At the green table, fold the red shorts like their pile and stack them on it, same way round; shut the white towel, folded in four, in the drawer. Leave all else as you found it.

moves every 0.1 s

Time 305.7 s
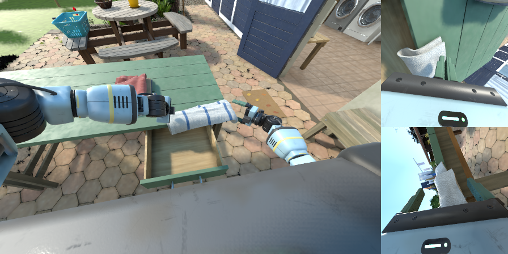C555 R562636378425513564511599492105e601605269 L476623361506580560509440579000e414543289 E490555

L521517511497499500500
L517514509498499500500
L510508505
hold
hold
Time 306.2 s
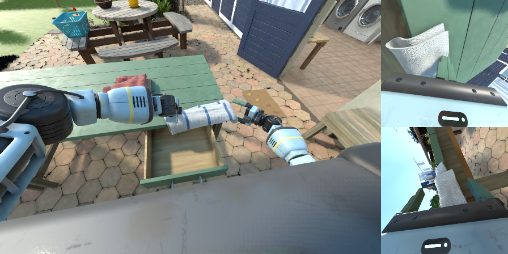C555 R562635378425513564511599492105e601605269 L482628364506581558508442581000e424549292 E490555

hold
hold
hold
L499500501
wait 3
L500501500
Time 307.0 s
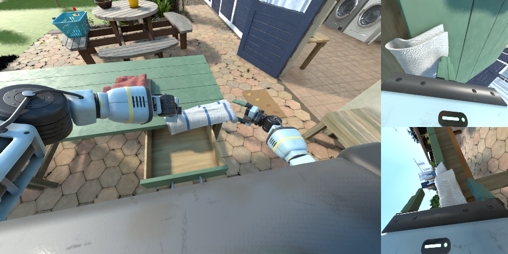C555 R562635378425513564511599492105e601605269 L482628365506581558508442581000e423549292 E490555

hold
L500501500
L500501500
L500502500
hold
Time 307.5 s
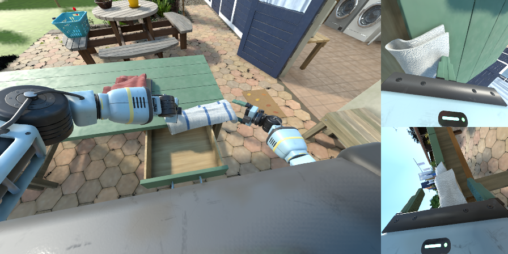C555 R562635378425513564511599492105e601605269 L482629365506581558508442581000e424549292 E490555

hold
L500501500
hold
L500501500
L500501500
L501502500
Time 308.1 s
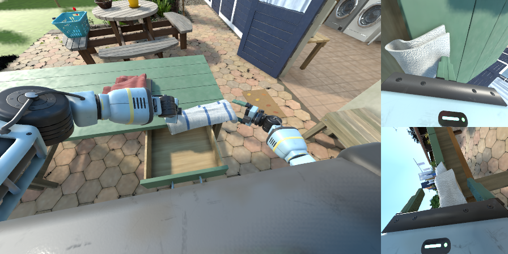C555 R562635378425513564511599492105e601605269 L482629365506581558508442581000e424550292 E490555

L500501501
L498501502
L497501503
L497501503
L497501503
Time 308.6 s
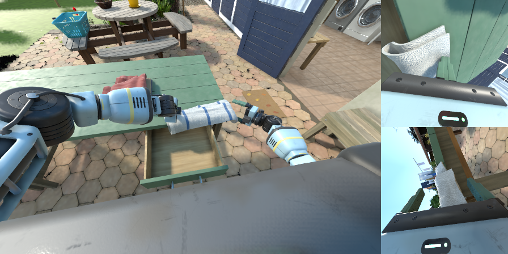C555 R562635378425513564511599492105e601605269 L481630366506581558508442581000e424550292 E490555

L497501504
L497501504
L497502503
L497501503
L497501504
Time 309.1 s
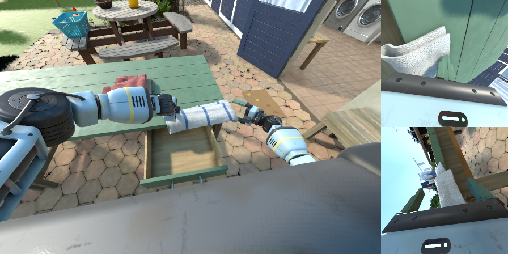C555 R562635378425513564511599492105e601605269 L480630368506581558508442581000e424550292 E490555

L497501504
L497501504
L496501504
L497502504
L497501503
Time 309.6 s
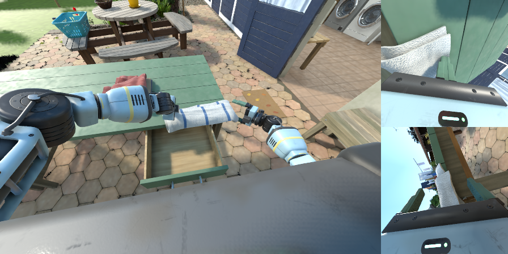C555 R562635378425513564511599492105e601605269 L478630370506581558508442581000e424551292 E490555

L497501503
L497501503
hold
L499501501
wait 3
R498498498500500500483
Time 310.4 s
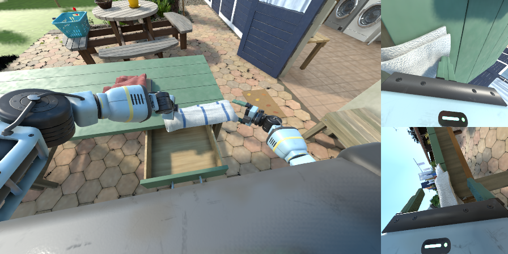C555 R562635378425513564511599492105e601605269 L477630370506581558508442581000e423551291 E490555

R497496496500500501465
R498495495
R498495495500500500500
hold
hold
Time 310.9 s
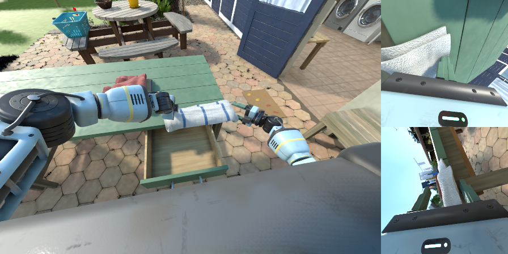C555 R561633376425513564510599492070e603606266 L477630370506581558508442581000e423551292 E490555

R500500500
R500500500500500500485
hold
hold
hold
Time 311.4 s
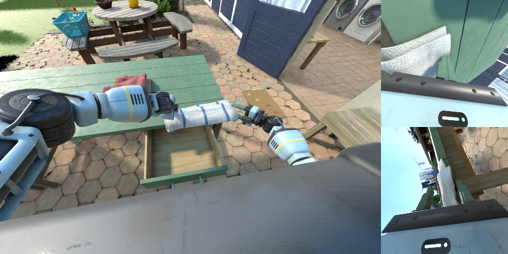C555 R561633376425513564510599492055e603606266 L477630370506581558508442581000e423551291 E490555

R500500500500500500484
hold
hold
R500500501
R500500501500500500485
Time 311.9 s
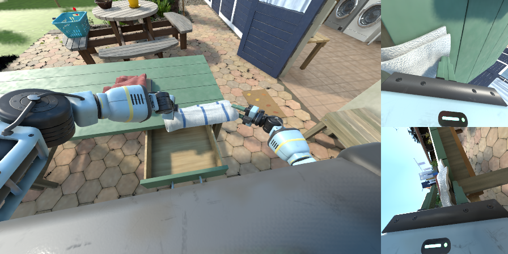C555 R561633376425513565510599492033e603606266 L477630370506581558508442581000e423551291 E490555

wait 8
R500501501
hold
hold
hold
R500499500500500500490
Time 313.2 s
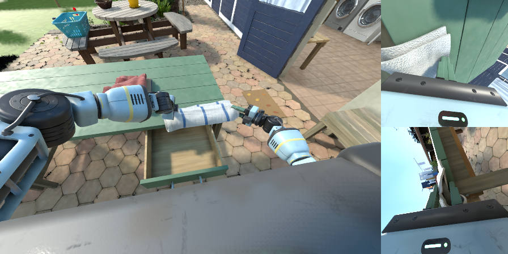C555 R561633376425513564510599492024e603606266 L477630370506581558508442581000e423551291 E490555

R500500500500500500490
R500500500500500500490
R500500500500500500492
R500500500500500500492
hold
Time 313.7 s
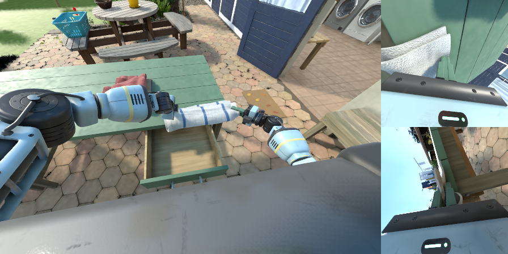C555 R561633376425513565510599492008e603606266 L477630370506581558508442581000e423551291 E490555

hold
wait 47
R500497501500500496500 L499496500
R499494500501500493500 L499490499500500500510
R499491499501500492500 L499486498500500500507
R499491499501500491500e511494497 L499485496500500500508
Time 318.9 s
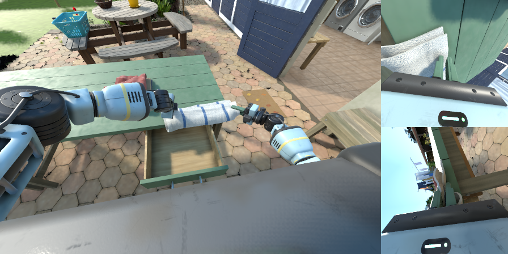C555 R561631376426518565518598493008e607604265 L477626370506581558508442581008e422549291 E490555

R499491500502500490500e511493498 L498486496
R498491500502500490500e514490500 L496488495500500500505
R497490499502500491500 L495488494502500500500
R497490499502500491500 L495488493503501499506
R496491499501500491500 L492490491504502499500
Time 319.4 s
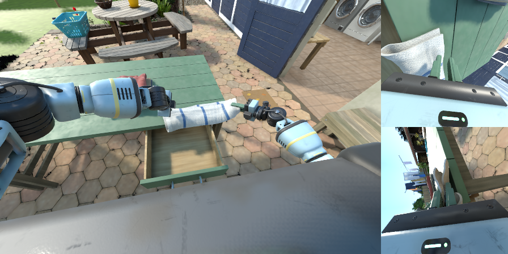C555 R560625376430529566536593496008e614598265 L475619367506580560508440579017e416544290 E490555

R495491499501500490500 L489490489505502500506
R495491498502500490500 L487490487504501500500
R494491498502500489500 L486490485504501499507
R493491498502500489500 L484490484505502499500e474493488
R492490499502499489500 L481491483505502499507e474493487
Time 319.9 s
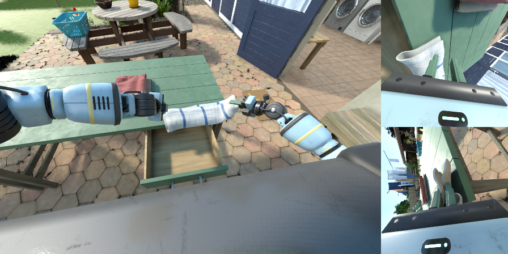C555 R556620375437540567553585499008e621589268 L467614359509574567510433573030e403540285 E490555

R491491498501499489500 L480492482504502499500
R491492498502500488500 L479492481504502500507
R490491499502501488500 L479492480505501500500
R490492499502500488500 L479493480505501499506
R491492499502500488500 L480494481505502499500
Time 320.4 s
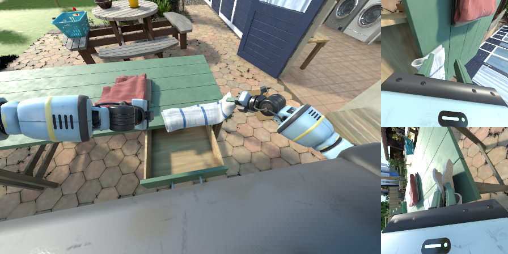C555 R551614374447551568571571502008e621586271 L456609348512567573511426566050e387539275 E490555

R491492499502500489500 L481494482505502499506
R490492499502500489500 L481495482504502499500
R490493498502500489500 L481495483503502499505
R490493498503501489500e492500509 L482495483503501500500
R490493498502501490500 L482495483504501500505
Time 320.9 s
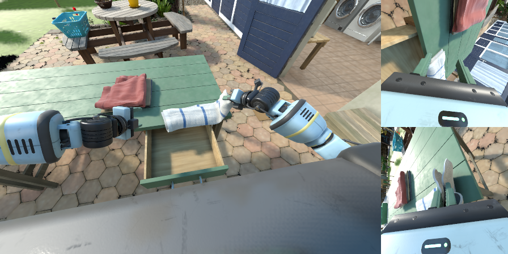C555 R545610373459558570584554504008e617587276 L445606339516561577512421560061e375541262 E490555

R489493499502500490500 L482496484504501499500e482500475
R489494498502500490500 L482496484503502499504
R489495498501500491500 L483496484503502499500
R489494498501500491500 L483496484503501499505
R489495498502500490500 L484497485503501499500
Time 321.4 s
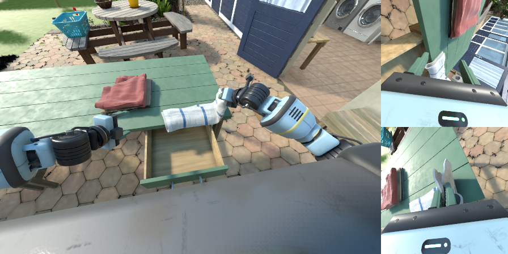C555 R539607372471563572592538505008e611588281 L435603330519556581512417555075e365542247 E490555

R489495498502500491500 L484497486503501499504
R489497498501500491500 L484497486503501500500
R490496499501500492500 L485498486503501500503
R490496499501500492500 L486498487503501499500
R491496498502500492500 L486498487503502499503
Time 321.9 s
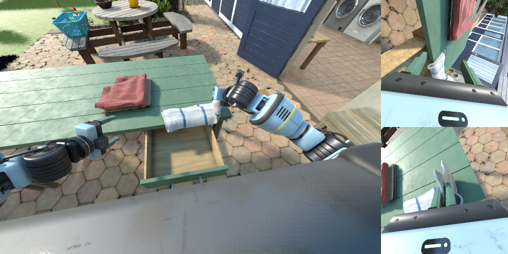C555 R533605371481565574597522506008e604588287 L427602322521551583512414549082e359543232 E490555

R491497498502500493500 L487498488
R492497499501500494500 L488499489502501500503
R492498499501500494500 L489499491502501499500
R493498499501500495500 L489500491502501499500
R495499499500500497500
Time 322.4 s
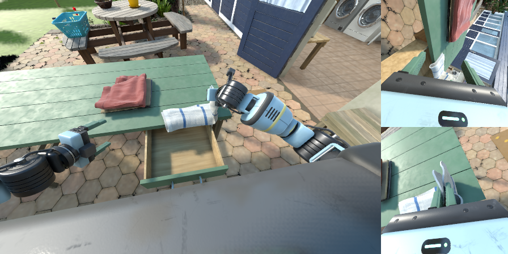C555 R528603370489565575599510506008e599588290 L420601316524547585513412546088e357544219 E490555

L498500498
hold
hold
hold
hold
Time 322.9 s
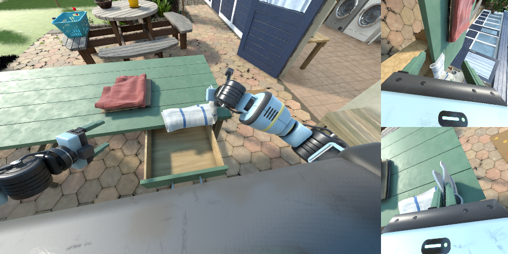C555 R528603370489565575599509506008e598588291 L419602315524547585513412545088e357544218 E490555

hold
R495500499501500497500e498495504
R490501497501499494500e494492509
R487500497501499493500e493488513
R486501497501499493500e493484515
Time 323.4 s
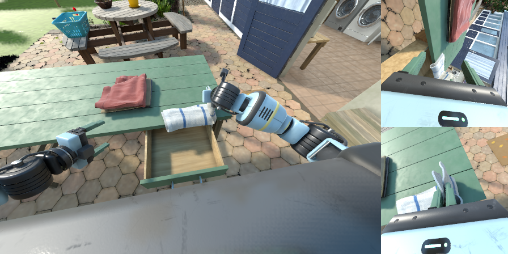C555 R524604369493565576600502507008e596585294 L419602315524547585513412546088e357544218 E490555

R485500497502499493500e491480516
R485502496502499492500e489481516
R484503496501499492500e485482516
R483502496501499491500e482483515 L500500500
R483501496502499490500e479484514
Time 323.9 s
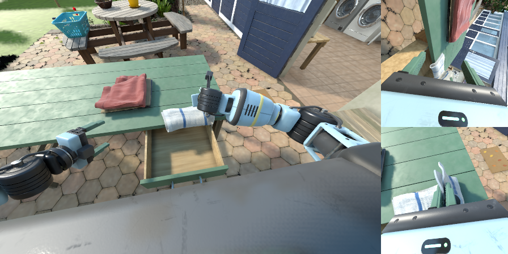C555 R515604368501563578599487509008e589575303 L419602316524547585513412545088e357544218 E490555

R483503496502499490500e477487512
R482503496502499490500e475489511
R481503495502499490500e473490510
R480504495502499491500e473493508
R480504496502499492500e473494505
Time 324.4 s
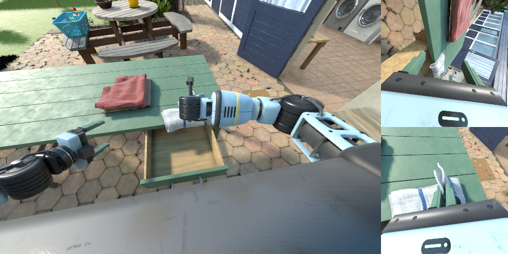C555 R505606365512558580594468510008e575569309 L419601315524547585513412546088e357544218 E490555

R480506495501499493500e473495504
R480508495501499493500e472493504
R480510495502499492500e471492503
R480509495502499493500e470490502
R481510495501499493500e471491500
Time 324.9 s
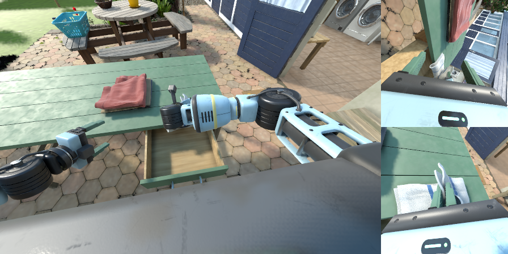C555 R494611363518554582589455510008e559565311 L419601315524547585513412545088e357544218 E490555

R482511496501499493500e471492499
R483511496502499493500e471492498
R484511496502499494500e473493497
R485510496501499495500e475494495
R486510497501499496500e476495494
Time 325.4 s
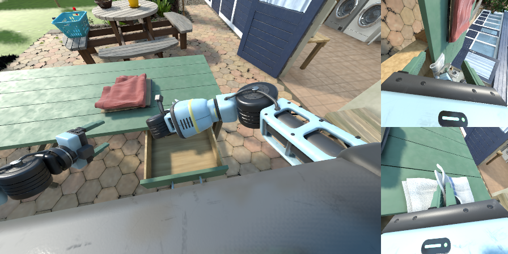C555 R484617360523549584582444510008e544561309 L419601315524547585513412545088e357544218 E490555

R487511497501498496500e477496494
R488512497500498496500e478497494
R489511497500499496500e479498492
R489510497501499497500e481502492
R490510498501499497500
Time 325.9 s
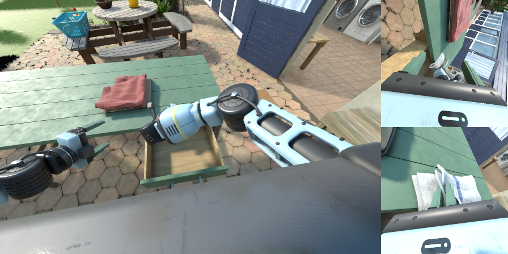C555 R478623359524546586578438511008e532560306 L419602316524547585513412545088e357544218 E490555

R493510498500499497500
R496505499
R498502499
hold
hold
hold
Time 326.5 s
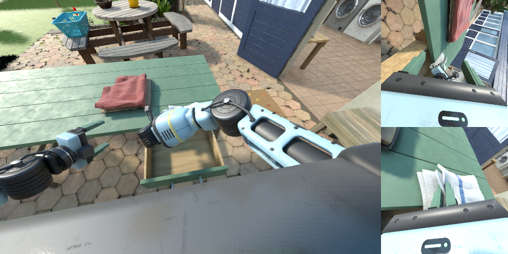C555 R475625358525545586576436512008e529562303 L419601315524547585513412545088e357544218 E490555

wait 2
R497500499501500500500
R494501499
R492501498
R492501498500501500500
hold
